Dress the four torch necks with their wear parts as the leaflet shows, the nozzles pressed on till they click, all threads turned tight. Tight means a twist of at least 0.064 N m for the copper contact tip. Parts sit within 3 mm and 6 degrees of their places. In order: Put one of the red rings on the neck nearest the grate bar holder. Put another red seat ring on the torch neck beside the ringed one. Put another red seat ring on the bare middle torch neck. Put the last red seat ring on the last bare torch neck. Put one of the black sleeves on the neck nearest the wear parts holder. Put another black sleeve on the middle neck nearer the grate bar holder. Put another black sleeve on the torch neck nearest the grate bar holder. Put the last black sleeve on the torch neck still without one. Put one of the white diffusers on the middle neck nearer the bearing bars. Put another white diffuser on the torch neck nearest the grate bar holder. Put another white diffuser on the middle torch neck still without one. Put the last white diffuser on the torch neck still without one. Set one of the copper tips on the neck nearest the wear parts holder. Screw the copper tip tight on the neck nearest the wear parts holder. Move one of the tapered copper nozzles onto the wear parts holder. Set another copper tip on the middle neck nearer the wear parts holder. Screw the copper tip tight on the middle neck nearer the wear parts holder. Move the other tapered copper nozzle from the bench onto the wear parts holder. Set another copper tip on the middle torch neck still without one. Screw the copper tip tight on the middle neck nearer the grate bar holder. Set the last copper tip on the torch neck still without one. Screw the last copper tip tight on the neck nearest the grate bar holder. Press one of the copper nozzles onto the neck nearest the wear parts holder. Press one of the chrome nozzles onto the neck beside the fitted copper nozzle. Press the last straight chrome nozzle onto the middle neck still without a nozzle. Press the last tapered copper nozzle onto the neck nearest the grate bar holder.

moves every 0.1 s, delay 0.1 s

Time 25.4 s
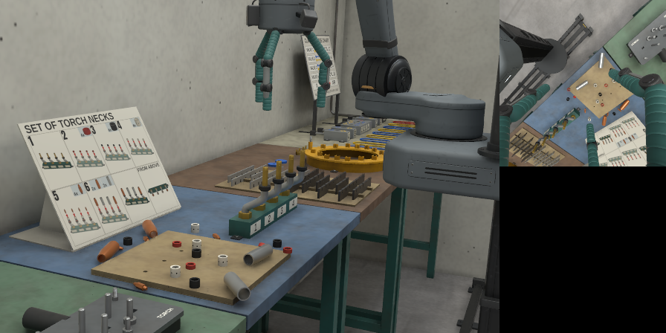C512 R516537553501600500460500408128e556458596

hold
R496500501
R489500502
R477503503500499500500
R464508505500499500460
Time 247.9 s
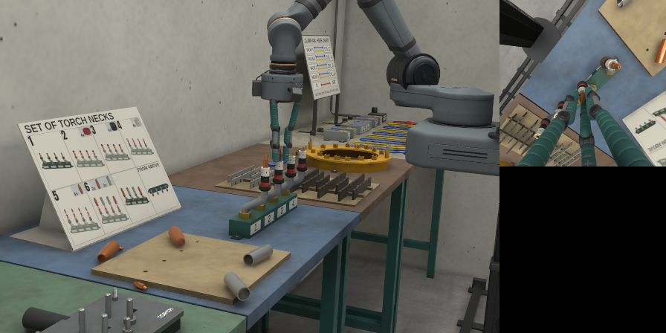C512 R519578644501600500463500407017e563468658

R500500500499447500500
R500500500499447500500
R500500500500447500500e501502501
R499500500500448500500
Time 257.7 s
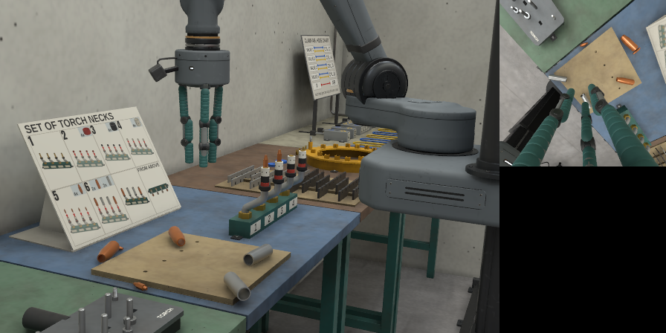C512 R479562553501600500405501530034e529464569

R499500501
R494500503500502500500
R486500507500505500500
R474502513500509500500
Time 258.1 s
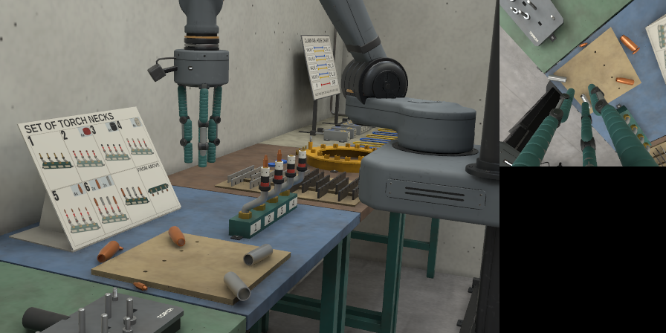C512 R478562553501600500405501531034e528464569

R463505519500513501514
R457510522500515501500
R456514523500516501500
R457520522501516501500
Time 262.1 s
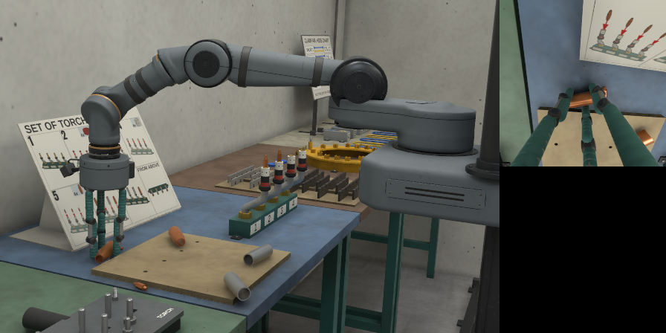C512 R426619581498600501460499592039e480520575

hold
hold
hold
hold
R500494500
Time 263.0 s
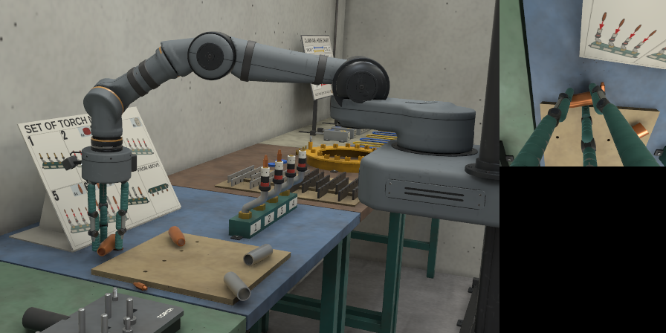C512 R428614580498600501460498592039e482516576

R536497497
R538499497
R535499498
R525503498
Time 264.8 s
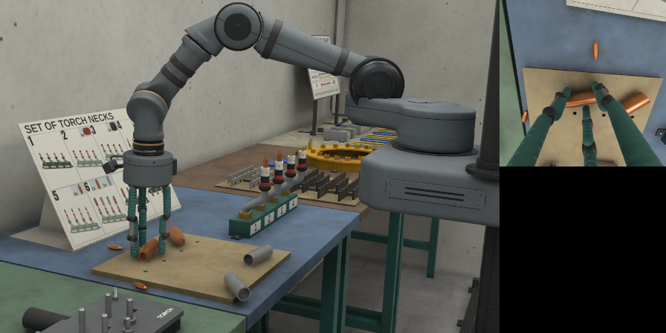C512 R449616579498600501460499592051e493502579

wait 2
R500495500
R500489500
R500482501
R498479502500501500500
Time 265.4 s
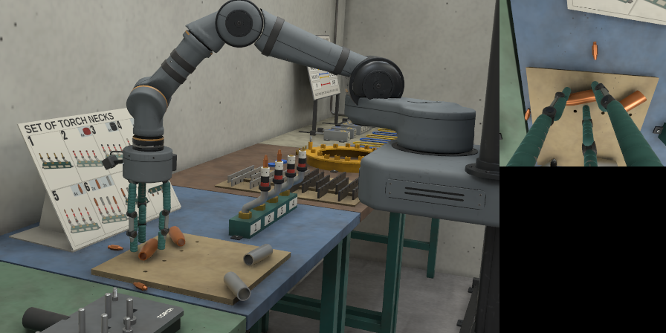C512 R449613579498600501460499592051e494500579

R491484507500503500500
R483493512500504499479
R476502518499506498500
R472506520499507499500
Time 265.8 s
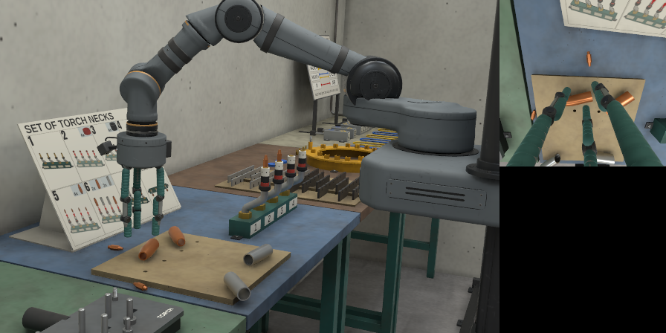C512 R444607582499600500464499593049e494498580

R475508518500506499500
R480508514501505500500
R487506509
R492503506501502501500
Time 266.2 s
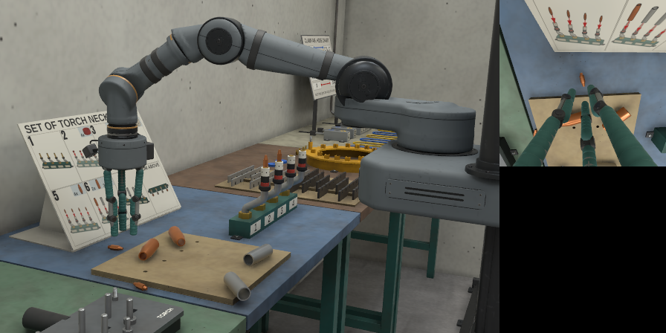C512 R434610590501600500473501596030e486509583

hold
R499501501
hold
R500500500
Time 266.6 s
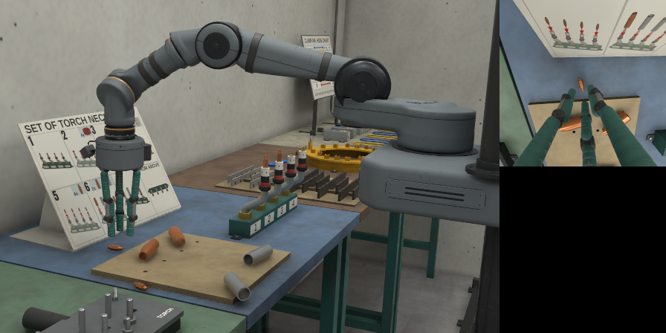C512 R433611591500600500474500597030e485511583

hold
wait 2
R499506500
R499512500499499500500
R499518500
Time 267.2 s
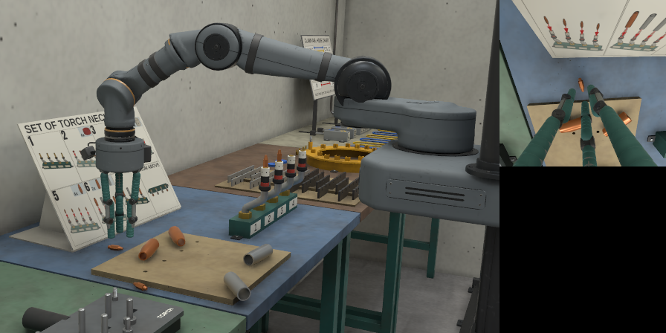C512 R432613591500600500474500597030e485512583

R498519500
R499515500
R499509500
R500504500
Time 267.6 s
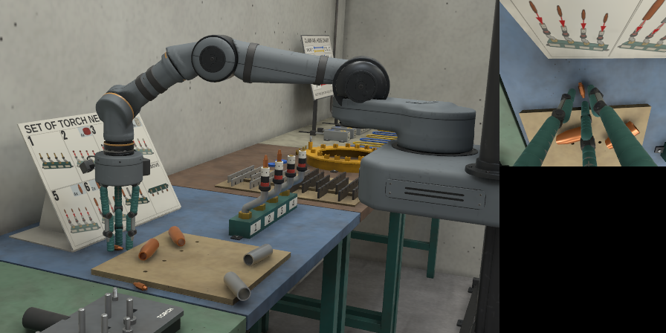C512 R432620591500600499473501596030e483518583

hold
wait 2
R500500500500500500470
hold
hold
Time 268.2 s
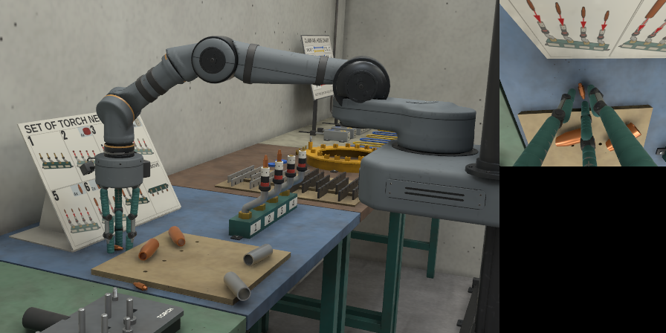C512 R432620591500600499473501596029e483518584

hold
hold
hold
hold
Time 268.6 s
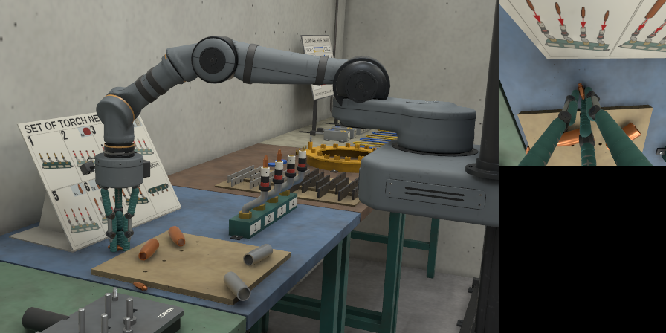C512 R432620591500600499473501596015e483518584

hold
hold
hold
R500493500
R500483500
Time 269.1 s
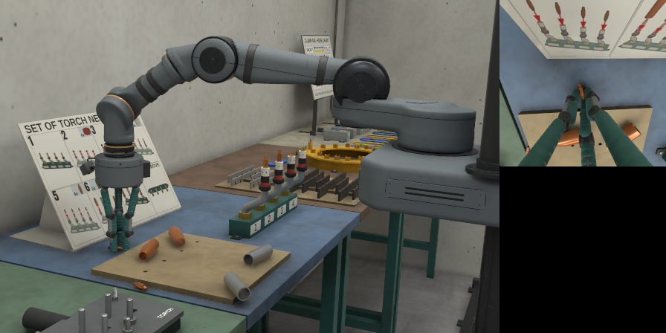C512 R432620591500600499473501596014e483518584

R502472501499503502500
R504465502497508504500e515470510
R505462504495512506500e521469515
R507463505494514506500e525467515
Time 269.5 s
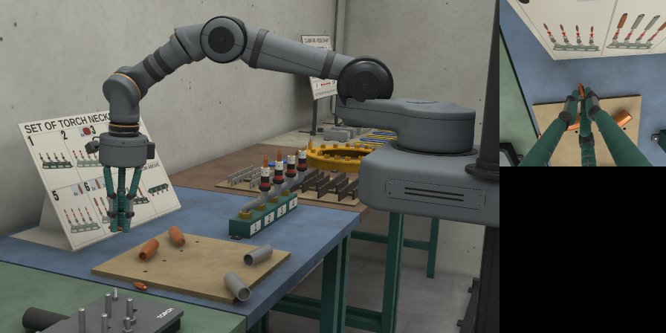C512 R433607591495600498481501598014e487508585

R507464505493515507500e526467515
R507464505492515507500e528468515
R508463506491515507500
R510464508491515507500
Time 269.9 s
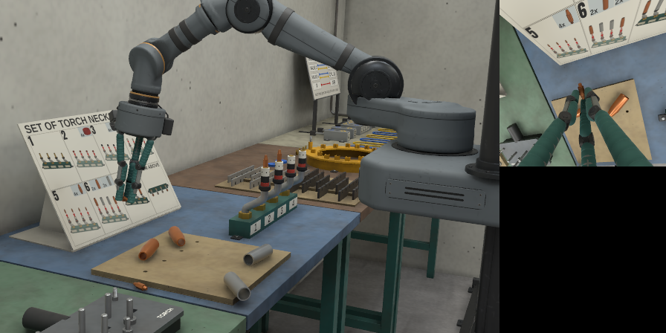C512 R436591594482598490503510599014e499494591

R512466510490515506500
R514468511490515506500
R517470513490514506500
R520473515489514505500
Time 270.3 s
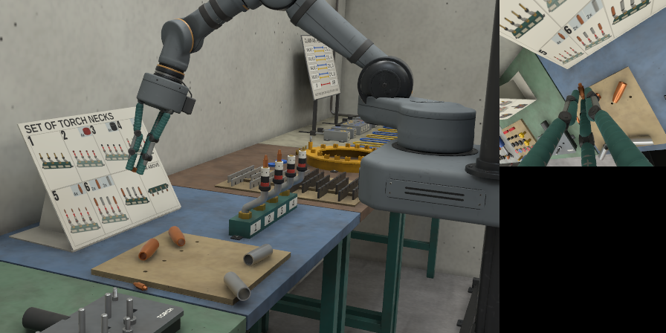C512 R441576598468593483524525594014e514482597

R523477518488514505500
R525481520488513505500
R527486521488513505500
R528490521487513504500
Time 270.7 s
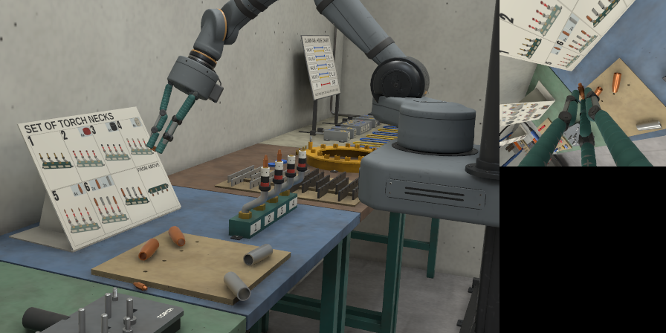C512 R452567606456587476540542581014e530474604

R529494522487512504500
R529497523487512504500
R529499522486512504500
R529500522485511504500e530508521
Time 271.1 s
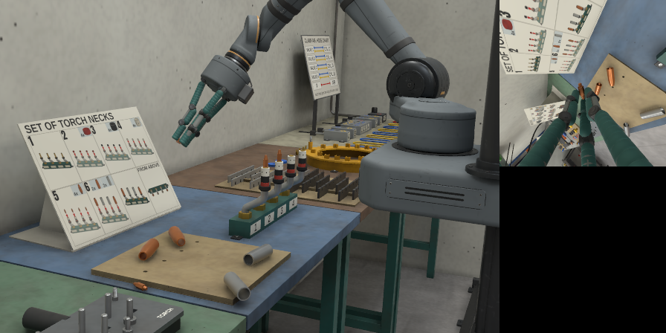C512 R465564615445578470551560562014e545472611

R529501522485511503500
R530501523485511503500
R529501523485510503500
R529501522485510503500
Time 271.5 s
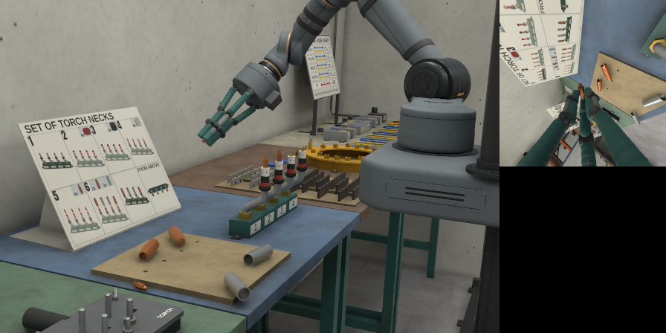C512 R478564625435567465555574538014e557475620

R530500522484510502500
R530500523483509502500
R530501523483508502500
R529501523483508502500
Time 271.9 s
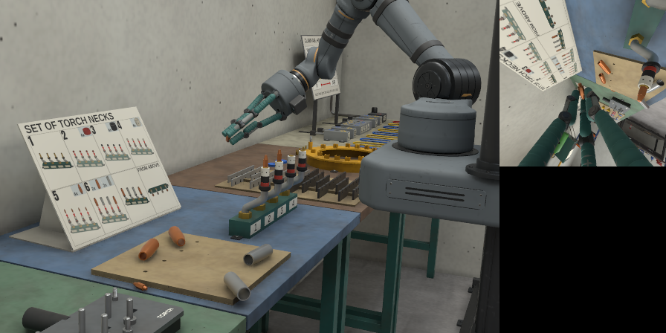C512 R491564635427555460555583511014e567480630

R529500523483507502500
R529500522483507502500
R529501522483507502500
R529501522483506502500e524526521
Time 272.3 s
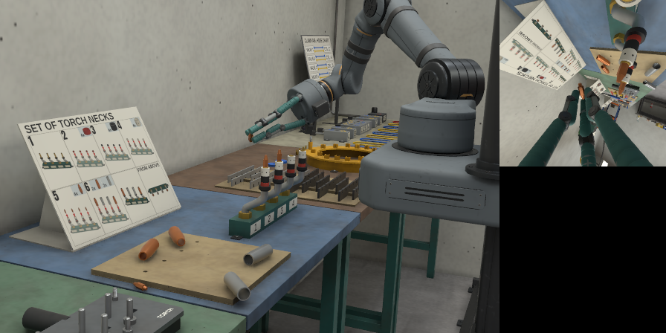C512 R504564644420541456552584483014e577488640

R530501523482505502500e525529520
R530500523482505501500e523530520
R529500523482505501500
R528500522482504501500
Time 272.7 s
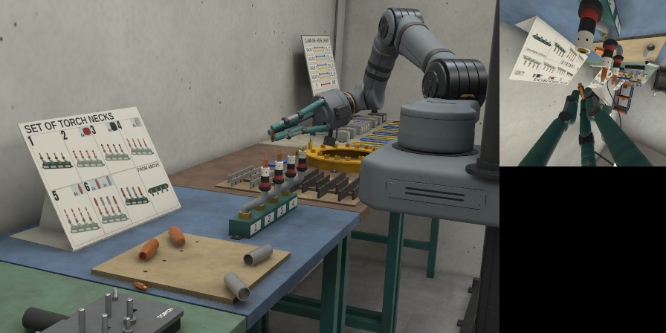C512 R518564654415526454547577457014e588500649

R528501522482503502500
R527502522482503502500
R522506519484502501500
R514510513487501501500
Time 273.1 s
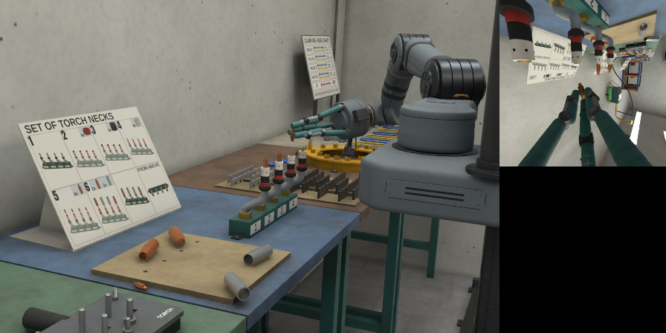C512 R530565664413511453543563436014e597514655

R500514504488501501500
R491515497489501501500
R489511495492501500500
R493506497496501500500
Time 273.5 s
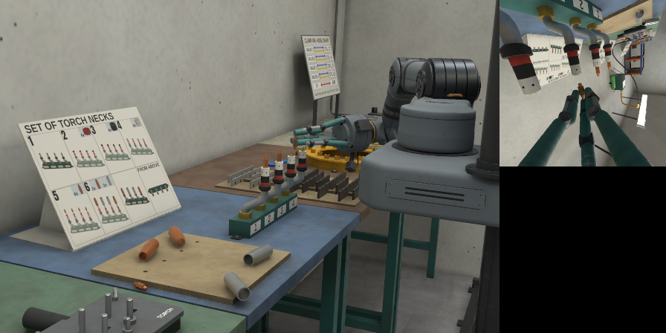C512 R530571665412501452541552425014e598528658

R497503498498500500500
hold
hold
hold
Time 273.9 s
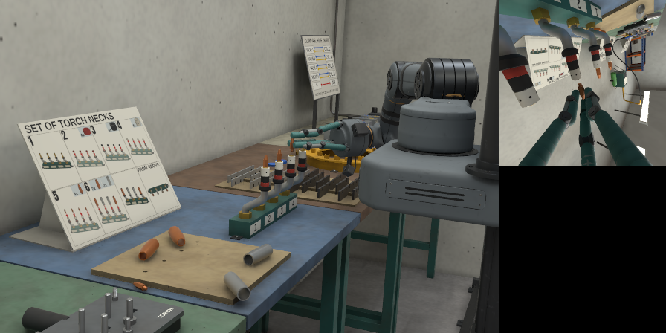C512 R529572665412500452541550423014e596531658

hold
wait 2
R499503501
R498505502
R498506502
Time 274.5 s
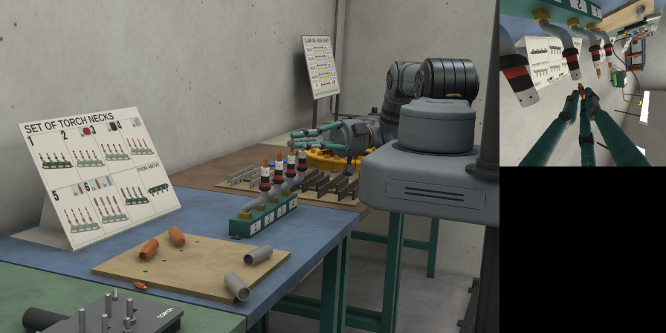C512 R529572665412500452541550424014e596531658

R499506501
R500505500
R500505500
hold
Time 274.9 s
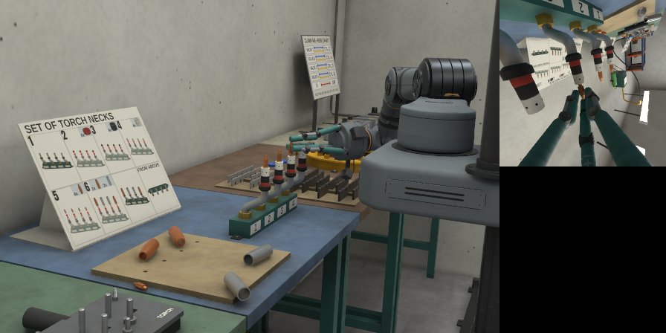C512 R528574665412499452541550423014e595534658

hold
hold
hold
hold
R500501499
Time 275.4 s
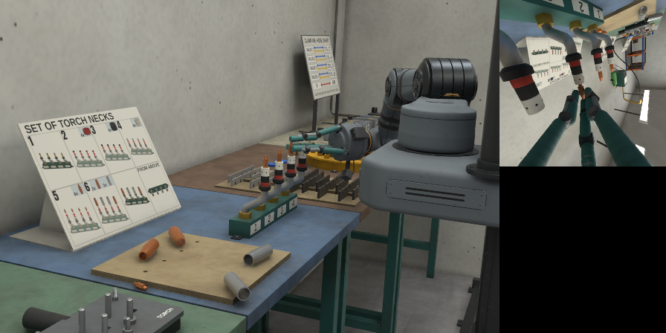C512 R528574665412498453540550423014e595535658

R500498499
R500496500
R500494500
R500496500
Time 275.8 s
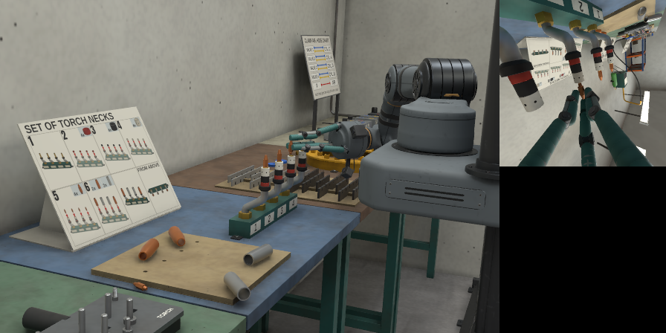C512 R528573665412500452541550424014e595532658

R500498500
hold
hold
R501502500
R501504500
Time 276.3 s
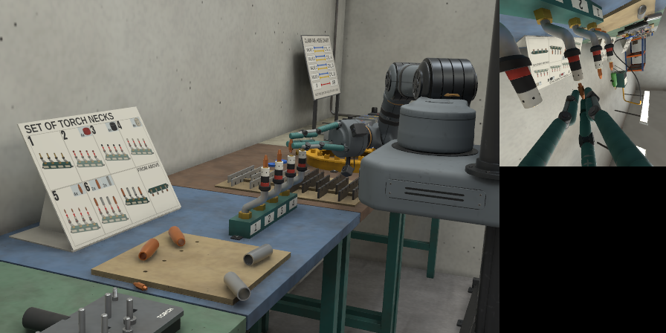C512 R528572665412500452541550424014e595531658

R501505500
R501505500
R500505501
R500503501
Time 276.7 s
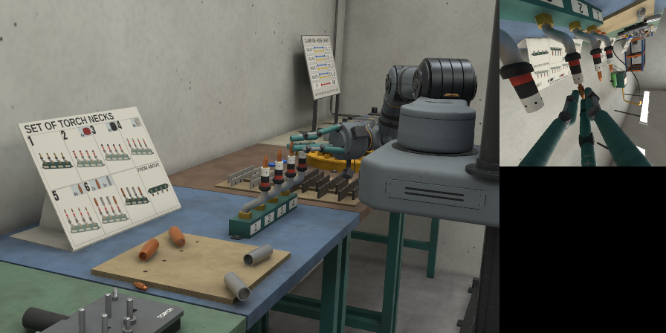C512 R529574665412500452541550424014e596533658

hold
R500501500
hold
hold
hold
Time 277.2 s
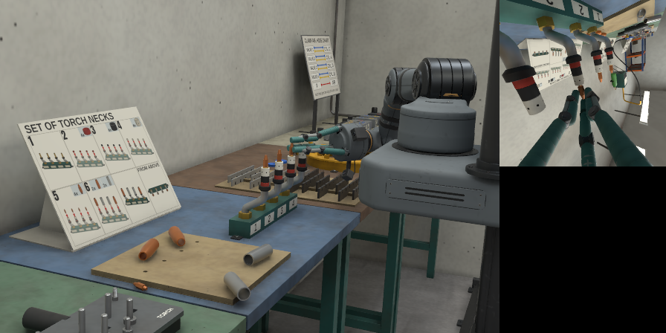C512 R529575665412499452541550424014e596535658

R499501500500500500516
hold
hold
R500500500
hold
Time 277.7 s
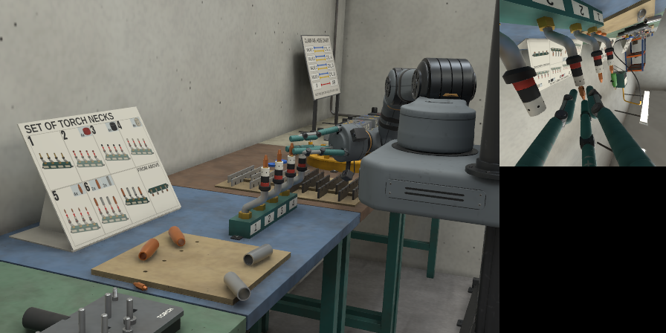C512 R528575665412499452541550424027e595535658

hold
hold
hold
R504494502
R507488504501500500500
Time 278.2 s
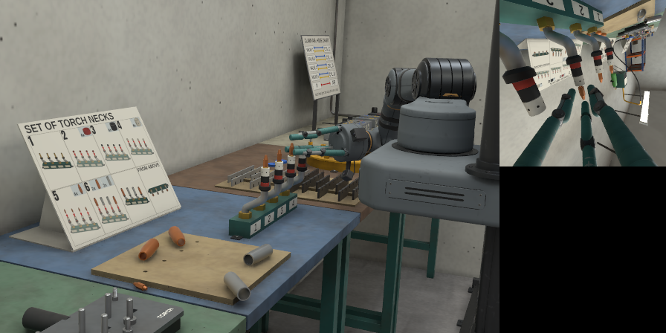C512 R529575665412499452541550424030e596535658

R507487503507500498500
R503489501512499497500
R499492499516499497500e503471495
R498496498518498496500e501469493
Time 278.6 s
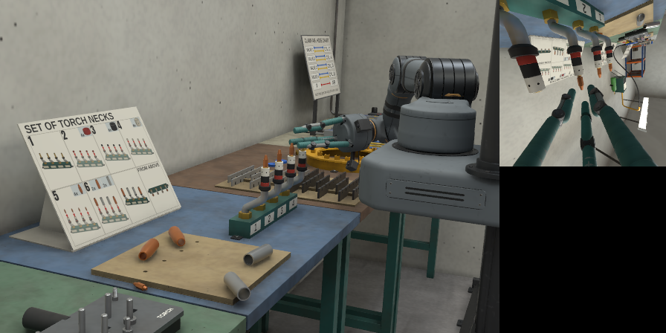C512 R531570666412506453542556429030e597526658

R499497498518497496500
R498498499517497496500
R497500499517496496500
R498499499518496496500
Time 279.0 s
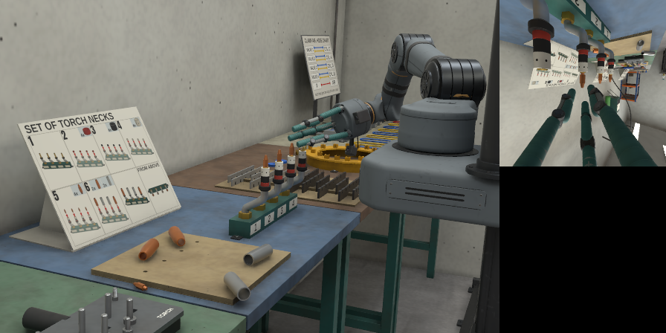C512 R530569666415524454548569447030e597513655

R499499499518495495500
R500499499517494495500
R499499500517494495500
R499499500517494495500
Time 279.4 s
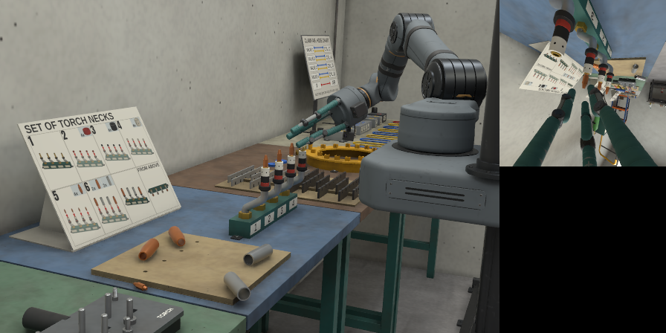C512 R529569665420542457557577470030e594501651

R499499499516493495500
R499499499515492495500
R498499500516491495500
R498499499516491494500e493485485
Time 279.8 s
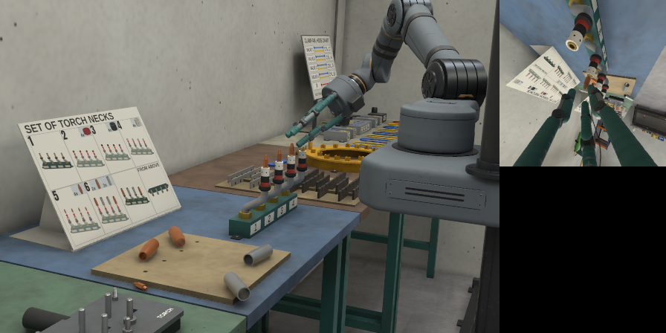C512 R529568665429558461565576496030e591491646

R499499499515491494500
R500498499514490494500
R499499500514490494500
R498499500514490494500
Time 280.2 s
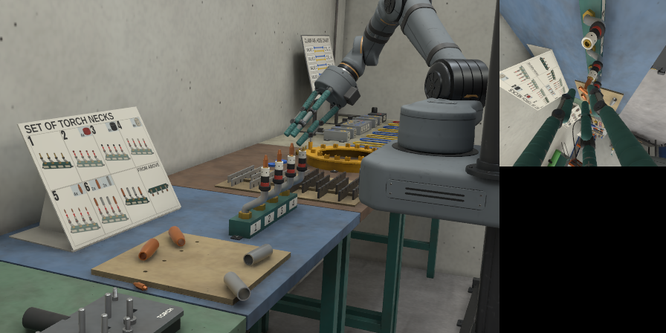C512 R529568665440573467570568522030e588485640

R499499499513489493500
R500498499513488493500
R499499500512488493500
R499499500512488492500
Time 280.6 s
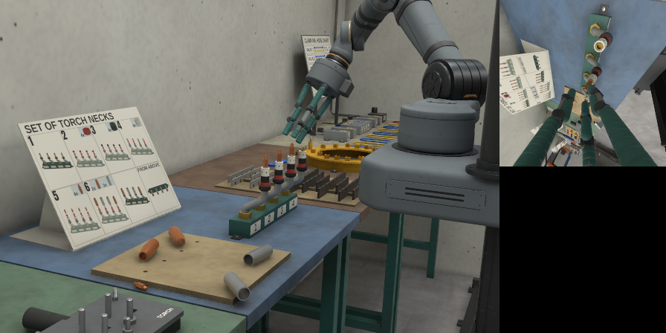C512 R528567664453584475570553547030e583479634

R499498500511488492500
R499498499511488492500
R499498500510487492500
R499498500510487491500
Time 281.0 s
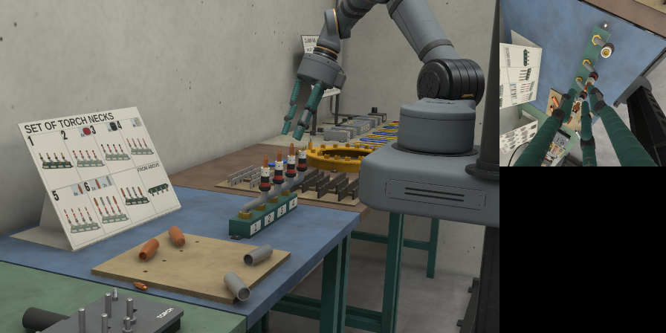C512 R528567664468593482565535567030e578475629

R499498500509487491500
R499498499509487490500
R500498500508487490500
R499498500507487491500
